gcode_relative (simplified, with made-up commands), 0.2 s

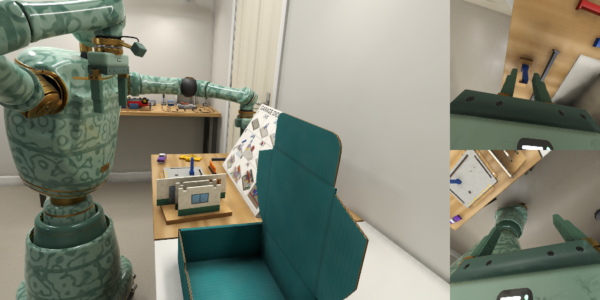R 340 -268 296, 0 0 -100, 0 -100 0, 110. L 654 332 65, 1 0 -100, 39 -92 1, 32. Base. Camera 698 -942 410, -10 95 -29, 99 12 6

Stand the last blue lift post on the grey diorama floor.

T2 G91 G1 X0.6 Y0.2 Z0.0 A0.0 B0.0 C0.0 S7.0
